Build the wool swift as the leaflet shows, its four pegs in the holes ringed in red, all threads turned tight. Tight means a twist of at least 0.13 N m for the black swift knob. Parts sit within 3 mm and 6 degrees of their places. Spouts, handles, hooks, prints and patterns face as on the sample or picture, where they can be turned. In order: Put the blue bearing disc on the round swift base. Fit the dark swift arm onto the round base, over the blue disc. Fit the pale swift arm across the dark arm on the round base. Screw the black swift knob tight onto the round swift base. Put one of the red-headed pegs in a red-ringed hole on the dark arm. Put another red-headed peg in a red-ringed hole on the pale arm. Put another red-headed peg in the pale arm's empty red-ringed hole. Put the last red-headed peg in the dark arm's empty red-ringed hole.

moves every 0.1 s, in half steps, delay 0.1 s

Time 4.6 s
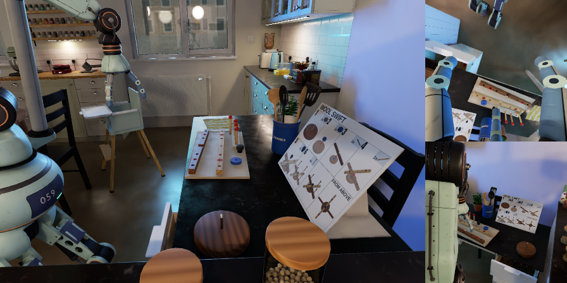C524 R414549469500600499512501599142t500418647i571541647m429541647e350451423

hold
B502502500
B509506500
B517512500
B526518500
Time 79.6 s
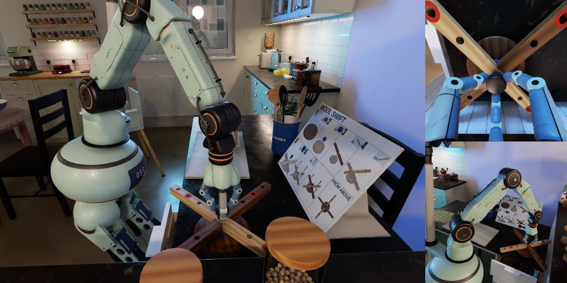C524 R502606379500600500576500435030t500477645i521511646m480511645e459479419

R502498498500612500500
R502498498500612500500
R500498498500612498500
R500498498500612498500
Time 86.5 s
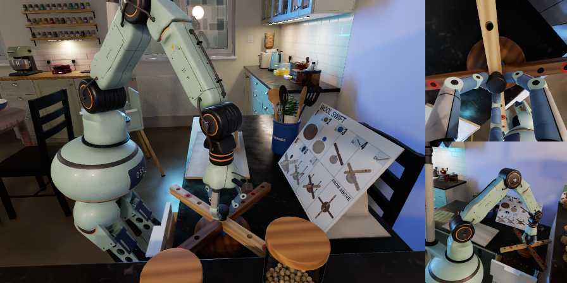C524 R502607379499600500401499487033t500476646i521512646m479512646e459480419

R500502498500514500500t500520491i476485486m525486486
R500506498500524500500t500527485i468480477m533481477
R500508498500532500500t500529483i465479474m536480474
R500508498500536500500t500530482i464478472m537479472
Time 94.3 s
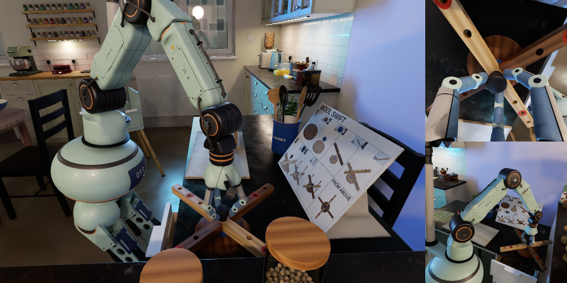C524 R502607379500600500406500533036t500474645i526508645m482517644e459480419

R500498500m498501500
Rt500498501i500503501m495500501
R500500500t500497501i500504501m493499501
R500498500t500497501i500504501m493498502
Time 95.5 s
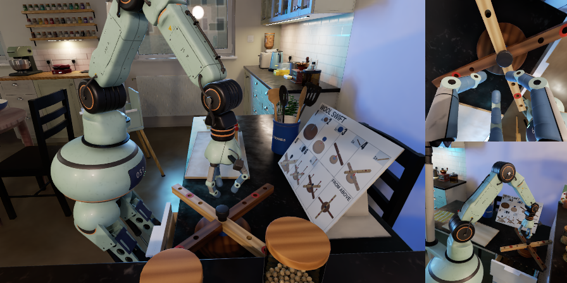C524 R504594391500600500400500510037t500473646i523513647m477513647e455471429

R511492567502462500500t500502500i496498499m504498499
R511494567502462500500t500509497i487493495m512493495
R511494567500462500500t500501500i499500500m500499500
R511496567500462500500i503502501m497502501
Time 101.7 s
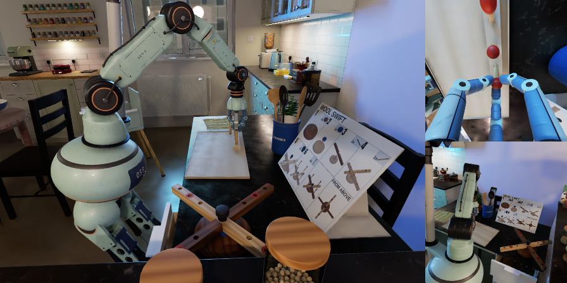C524 R527600524500600500580500440013t500487645i513508646m487507646e468482488

R495432483
R487432455
R478442427
R473460408
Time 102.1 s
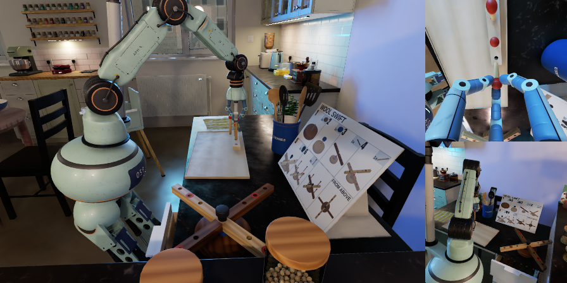C524 R525587517501600500580500440013t500487645i513508646m487507646e460472480

R470476400
R469488397
R469492397
R471494398
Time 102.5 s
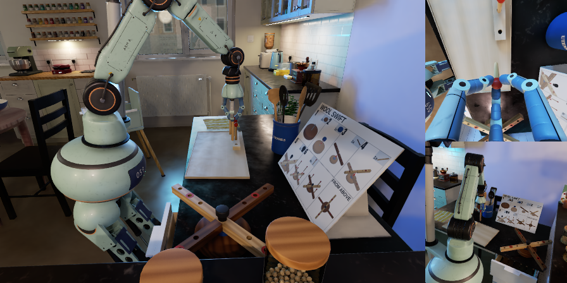C524 R518582495500600500580500440013t500487645i513508646m487507646e452464469

R471494398
R469494397
R469494397
R469494397
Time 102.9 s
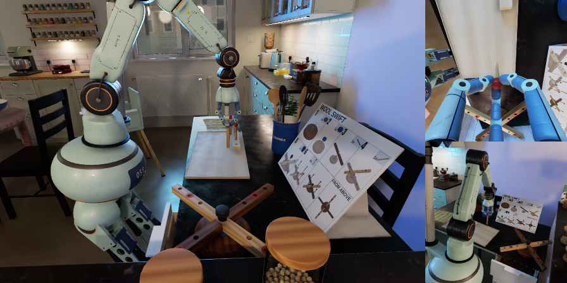C524 R511580473500600501580500440013t500487645i513508646m487507646e445460461

R471494398
R469494395
R469494395
R471494398
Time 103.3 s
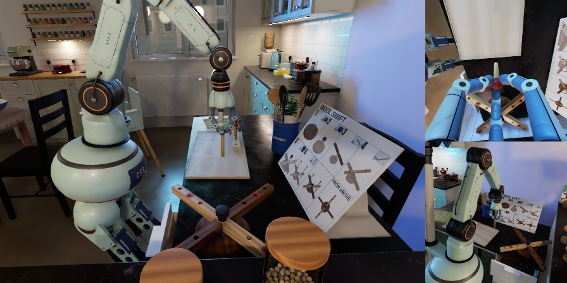C524 R504579450500600501580500440013t500487645i513508646m487507646e439457454

R469496397
R469494397
R469494395
R469494395
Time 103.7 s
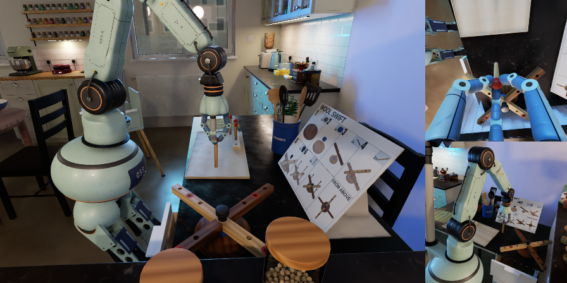C524 R498578428500600501580500440013t500487645i513507646m487507646e437456449

R471494398
R471494396
R471494396
R471494396
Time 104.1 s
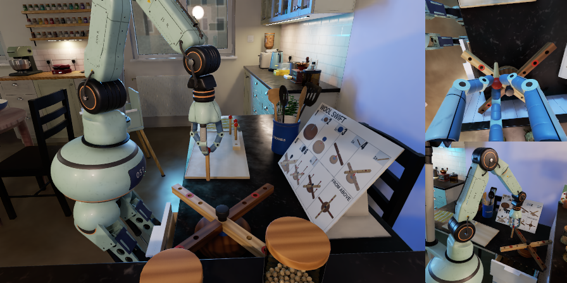C524 R491576406500600501580501439013t500487645i513507646m487507646e437457443

R470494393
R469494397
R471496398496500499500
R469496395
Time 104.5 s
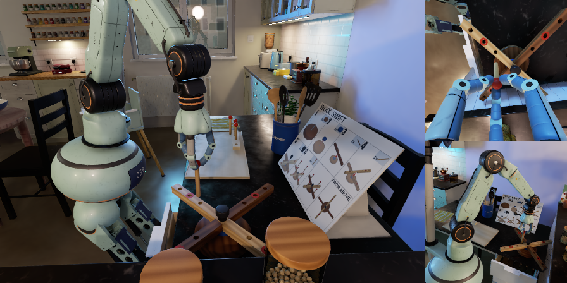C524 R484575383500600501580500439013t500487645i513507646m487507646e438460433

R469498395
R472506404
R474516412
R481528434
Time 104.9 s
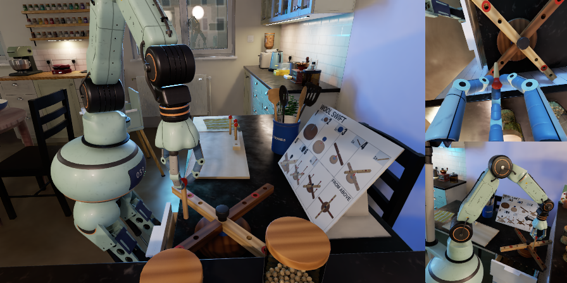C524 R478576362501600500580500440013t500487645i513507646m487507646e439465421

R487536457
R495532479
R499524494
R500514500
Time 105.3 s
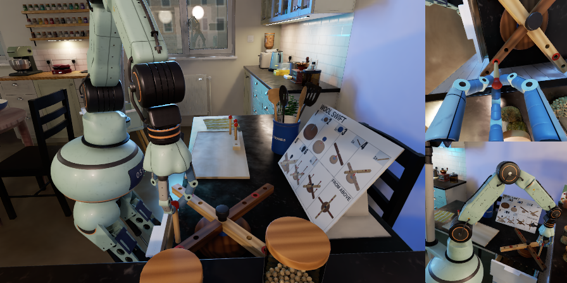C524 R476582353500600500580500439013t500487645i513507646m487507646e441469416

hold
hold
hold
hold
R498506498502500498500
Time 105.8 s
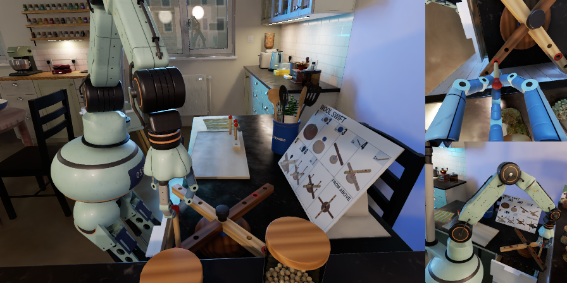C524 R475583354500600500580499439013t500487645i513507646m487507646e441469415

R495512493505500495500
R493512493505500495500
R493512493505500495500
R496512497
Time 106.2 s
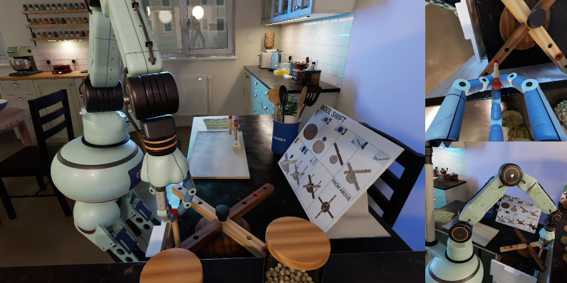C524 R474586352504600503580499440013t500487645i513507646m487507646e440471413

R500514500
R500514500
R500516500
R500518500
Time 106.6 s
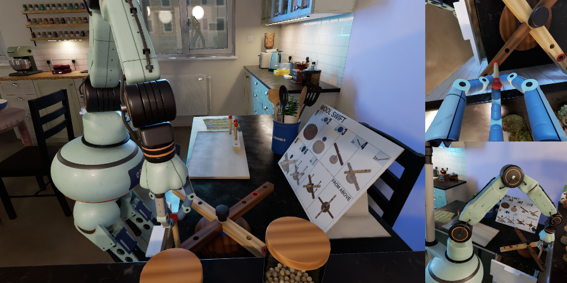C524 R474589352504600504580499439013t500487645i513508646m487507646e441472411

R502520502
R502522502
R502524500
R500522500
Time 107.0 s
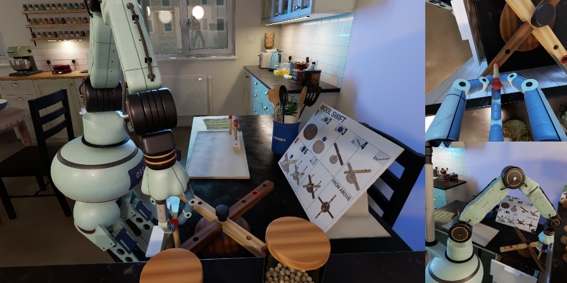C524 R475593352504600504580499439013t500487645i513508646m487508646e442474410

R500520500
R500514502
hold
hold
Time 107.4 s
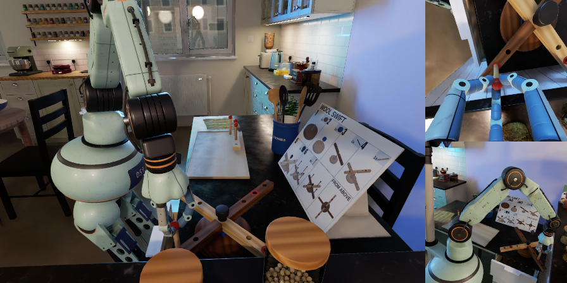C524 R474594352505600503580498440013t500487645i513508646m487508646e442474409

R502508502
R502500502500500502500
R504496503497500506500
R505494505495500505500t500514493i481489489m520489488
R505494505497500504500t500505498i493496497m507496497
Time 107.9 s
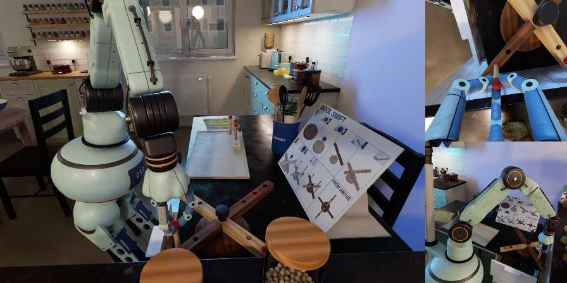C524 R475593353502600502580499440013t500487645i513507646m487508646e443473411

Rt500499500i501500500m499500500
Rt500497500i502501500m498502500
Rt500496499i504502499m496502499
Rt500492500i506504500m494504500
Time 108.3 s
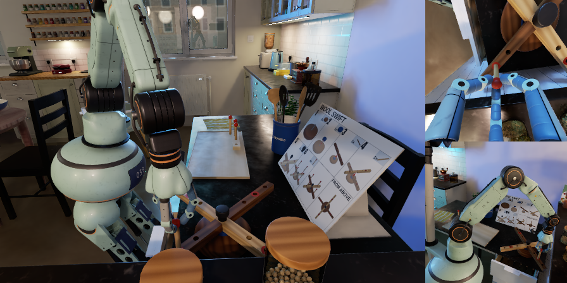C524 R475593353501600501580500440018t500484646i515509646m485509646e443473411

hold
Rm497502501
R500498500
R500486500t500499501
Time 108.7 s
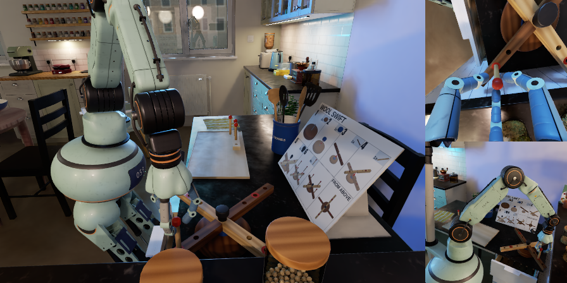C524 R475593353501600501580500440031t500477646i521512646m479512647e443473411

R500470502
R502458513
R507452530
R516462560
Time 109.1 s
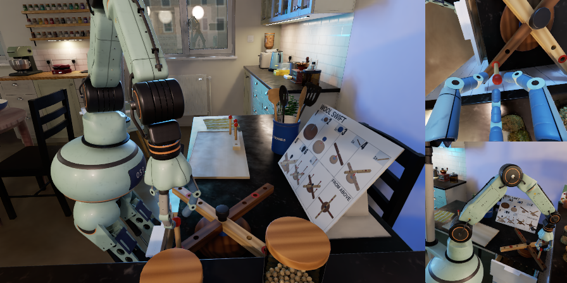C524 R476586355501600501580499440032t500476647i521512646m479512647e441469416

R526476586
R529488602
R529496602
R529500602500500500500
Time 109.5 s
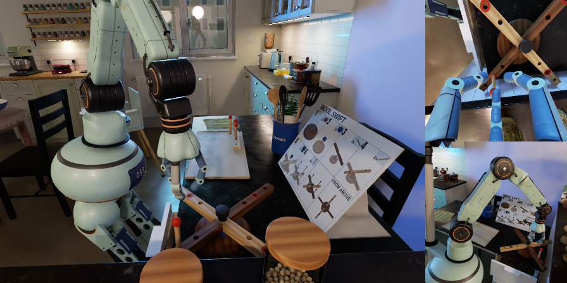C524 R481581374501600500580499440032t500476647i521512647m479512647e440462429

R529502604
R529504604
R529504604502500500500
R529504604
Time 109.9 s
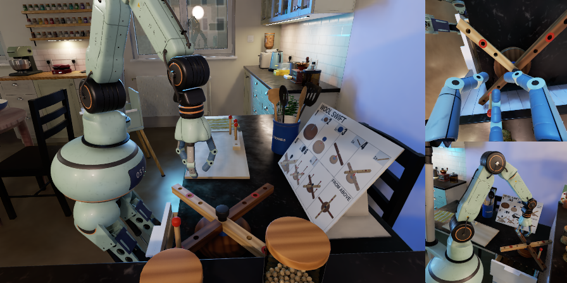C524 R487581396501600500580499440032t500476647i521512647m479512647e439459440

R529502604
R529502604
R530504607
R531504605
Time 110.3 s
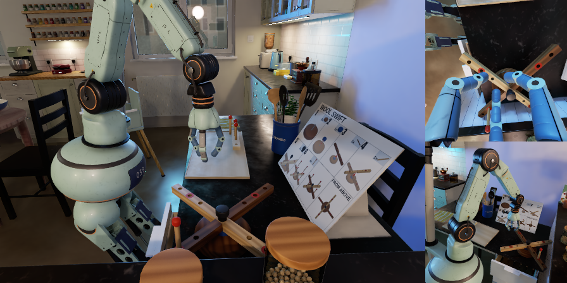C524 R494582422501600500580499440032t500476647i521512647m479512647e438457448

R529502604
R529502604
R529504604
R531504603502500500500
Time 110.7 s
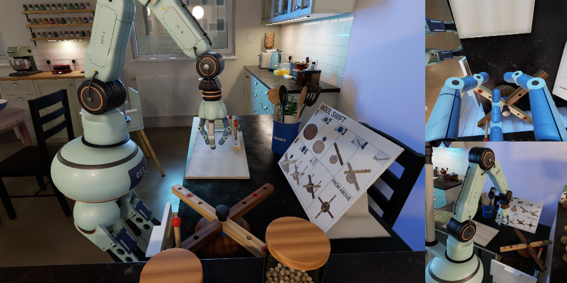C524 R500582441501600499580499440032t500476647i521512647m479512647e440457454

R531504603
R531504605
R530502607
R530502607
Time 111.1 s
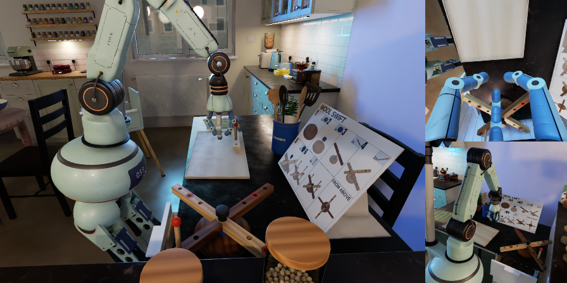C524 R506583464500600499580499440032t500476647i521512647m479512647e445459460

R530504607
R529504604502500500500
R531504605
R531502603
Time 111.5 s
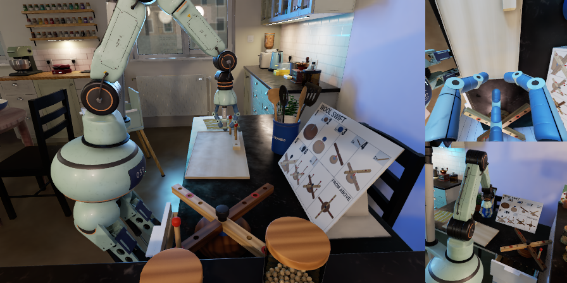C524 R513584486500600499580499440032t500476647i521512647m479512647e451464468

R529502604
R529502604
R529504602
R529506602
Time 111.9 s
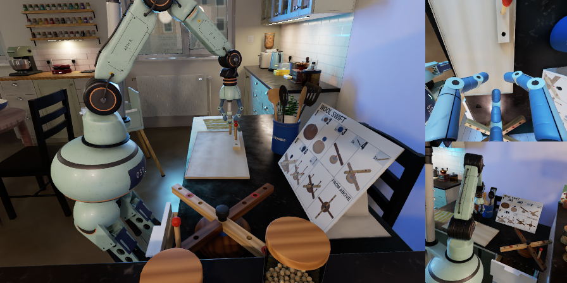C524 R519584509500600499580499440032t500476647i521512647m479512647e458470479

R530508600
R528516598
R524524585
R518532562
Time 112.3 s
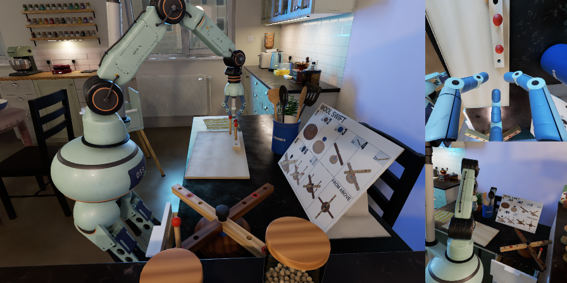C524 R525587531500600499580499440032t500476647i521512647m479512647e464480490

R511536540502500500500
R505534519
R501524504
R500514500
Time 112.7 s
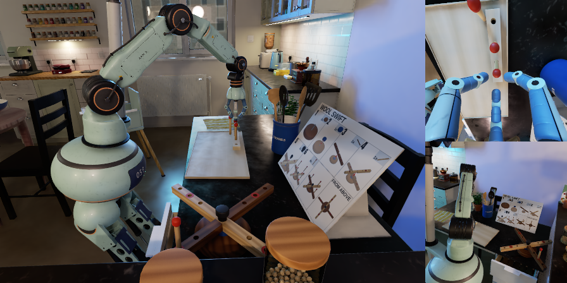C524 R527594538500600500580500439032t500476647i521512647m479512647e468485495

hold
hold
hold
hold
R502508500
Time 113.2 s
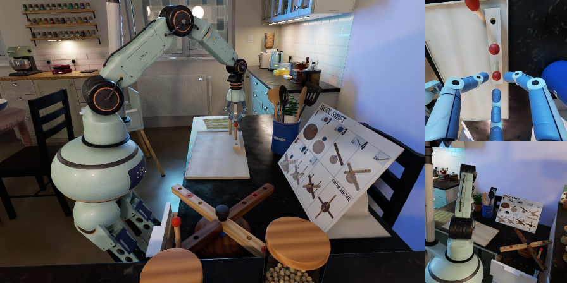C524 R527596538500600500580500440032t500476647i521512647m479512647e468486495

R502518500
R502524500
R500526500
R500522500
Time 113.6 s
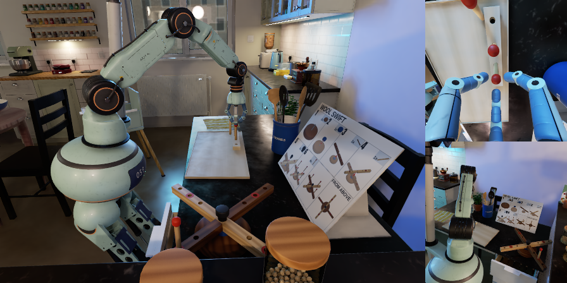C524 R527601538500600500580500440032t500476647i521512647m479512647e469488496

R502516500t500506500i495497500m505497500
Rt500513500i490494500m511494500
Ri490494500m510494500
Rt500504498i495497498m505497498
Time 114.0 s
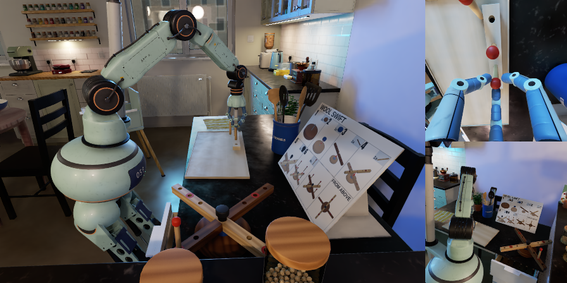C524 R528602538500600500580500440016t500485648i514508647m486509648e470489496

Rt500509495i489493493m513492492
Rt500515491i481489487m520487486
Ri483491489m519489488
Rm518489488
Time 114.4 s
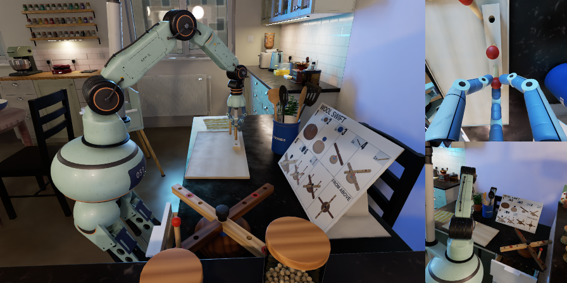C524 R528602538500600500580500440013t500486646i513507646m487508646e470489496

hold
R500498500
R500484500
R498466498
R499444492
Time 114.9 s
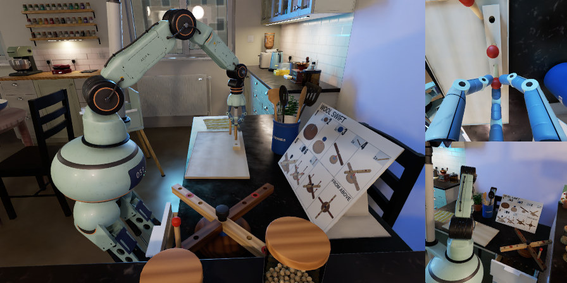C524 R527599538500600500580500440013t500486646i513507645m487508646e469487495

R500428478
R501430447
R500442415
R499464398
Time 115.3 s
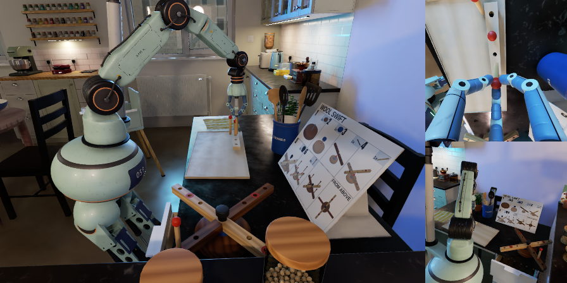C524 R528585527500600500580500440013t500486646i513507645m487508646e464478487

R500478391
R501488389i484491491m517488489
R501492387
R499494386t500515492i483491490m519487487
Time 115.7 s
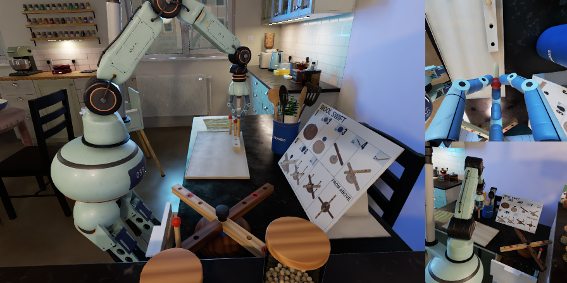C524 R528581500500600501580500440013t500486646i513507646m487508646e460471475

R499494388
R501494389t500517490i480489487m521486485
R501496387t500515492i482490489m519487487
R501494389i483491489
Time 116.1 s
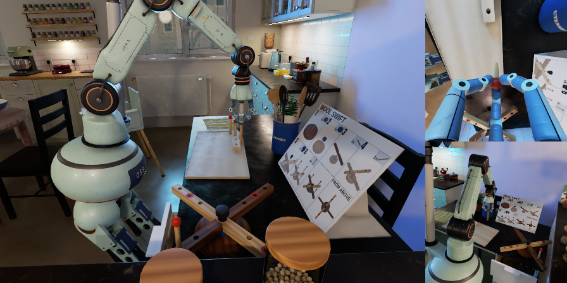C524 R528580476500600501580501440013t500486646i513507646m487508646e457467465

R499494388t500513493i484491491m517488489
R501494387t500515492i482490489m520487487
R501494389i483491490m519487487
R501494387t500514493i484491491m517488488
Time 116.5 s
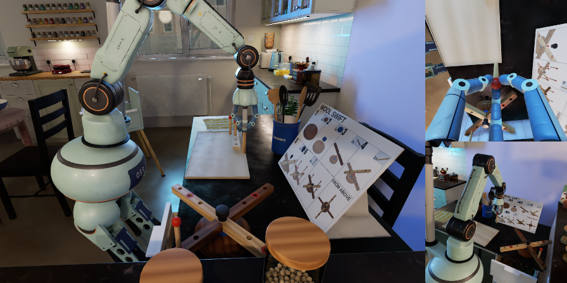C524 R528579455500600501580501440013t500486646i513507645m487507646e456466456

R501494389t500516491i482490489m520487486
R501494387496500499500t500514492i484491490m518488487
R501494389t500515492i483491490m519487487
R501494389t500517491i481489488m521486485
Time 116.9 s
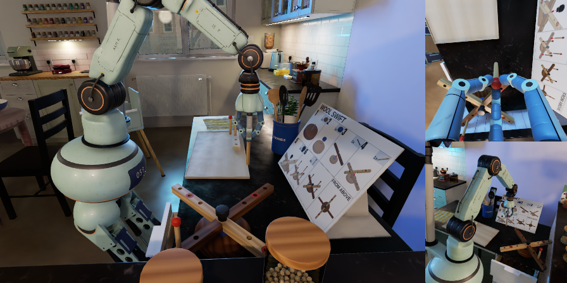C524 R528577430500600500580500440013t500486646i513507645m487507646e456467447

R499494388t500515492i483491490m519487487
R499494388t500514493i485491491m517488489
R501494387
R501494387
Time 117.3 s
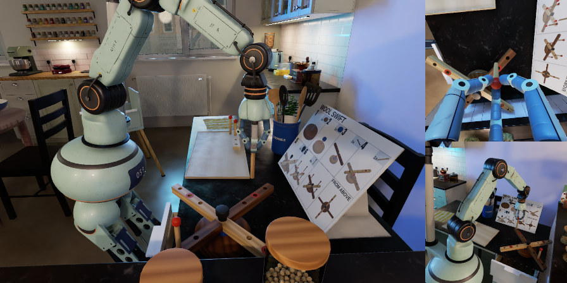C524 R528576406500600500580500439013t500486646i513507645m487507646e458471438

R501494387t500515492i483491490m519487487
R501494389t500514493i484492491m517488489
R501496389t500516491i482490489m520487486
R499496386t500518490i480489487m522485484
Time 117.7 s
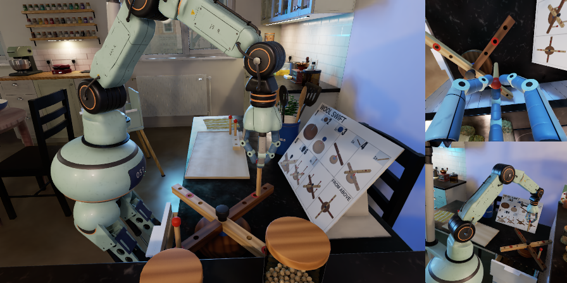C524 R528575381500600500580500439013t500486646i513507645m487507646e461478426

R500498391t500516491i482490489m520487486
R500504394t500518490i480489487m522485484
R500514405t500520489i478487485m524484482
R500528427t500517491i481489488m522485485
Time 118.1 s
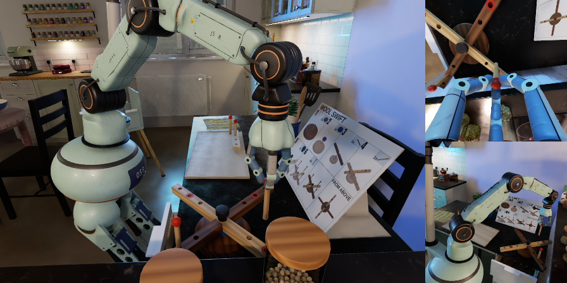C524 R528576359500600500580500439013t500486646i513507645m487507646e464489413

R501536449t500519489i479488486m523485483
R500532476t500517491i481489488m522486485
R499526492t500514493i485492492m517488489
R500514500
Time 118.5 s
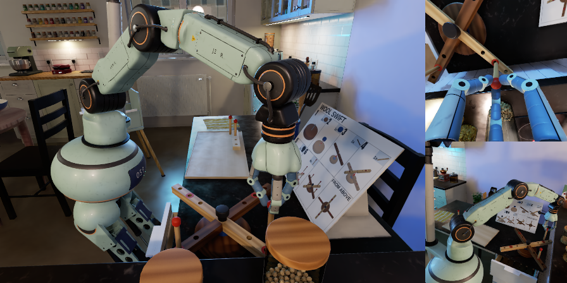C524 R527583352500600500580500439013t500486646i513507645m487507646e466495408

R502506502i485492491
hold
hold
hold
R501504496502500500500
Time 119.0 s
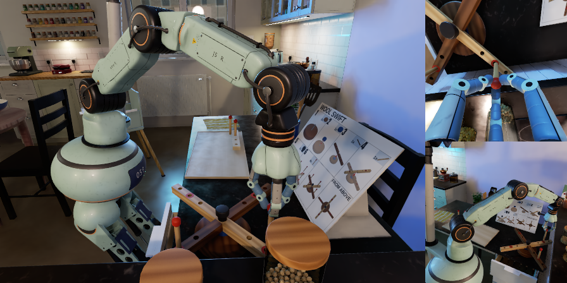C524 R528584352500600500580500439013t500486646i513507646m487507646e466496409

R499510492506500503500
R500514490508500503500
R502514490508500503500
R501512494
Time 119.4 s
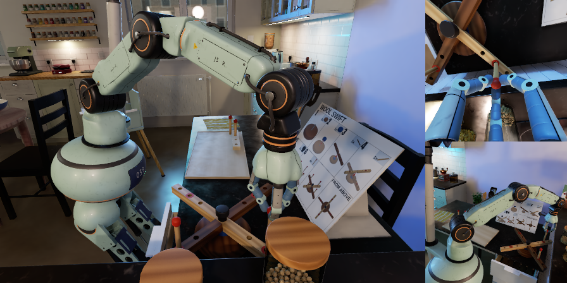C524 R528586350498600504579504439013t500486646i513507646m487507646e467501405

R500514498
R500514500
R500516502
R498518502
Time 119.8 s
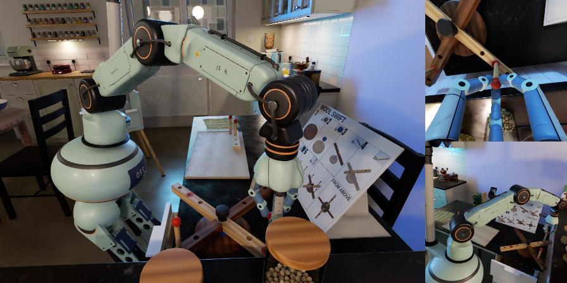C524 R528588350498600505579505439013t500486646i513507645m487507646e468503405

R498522502t499515492i484491491m519487487
R500530500t499517491i482489489m521486485
R502538500t500519489i478487485m524487483
R502536500t500520489i477487484m525486483
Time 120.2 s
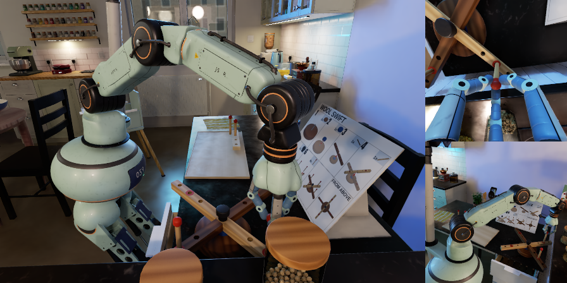C524 R527591350498600505579504439013t500486646i512507645m487507646e468504404

R500522502
R498514502t500519489
hold
R500514500
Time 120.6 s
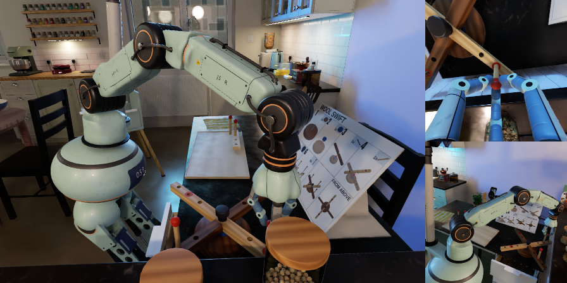C524 R527594350498600504580504439013t500486645i512507645m487507646e469505404

hold
R500514500
R500516500
hold
R500518500
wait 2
R500508502
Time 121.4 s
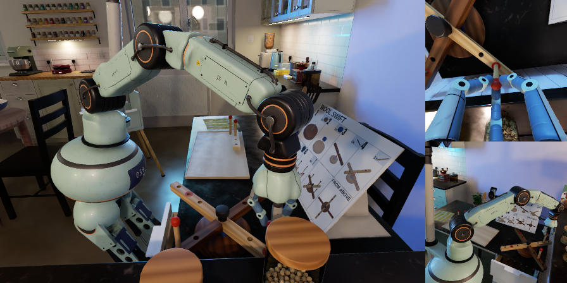C524 R528594350498600504580504439013t500486645i512507645m487507646e469505404

R498502502
R498498502496500499500
R495494503492500497500t500514493i482490489m519488488
R497494506t500505498i493496497m507496497
